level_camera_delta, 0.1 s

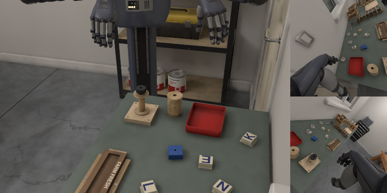R -134 408 1007, 0 100 0, -10 0 -100, 50, tips 15 15 124, 21 79 125, 4 81 125, -12 81 122, -28 83 109. L 192 397 993, 0 100 0, -32 0 95, 96, tips 15 12 123, 21 -106 124, 4 -106 125, -13 -107 122, -28 -104 102. Base. Camera 683, -2 54 84, 100 4 0

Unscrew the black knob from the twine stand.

R528535481500511500501t500499500i500500500m500499500r500500500l500501500 L500500500500500500500 B500500500
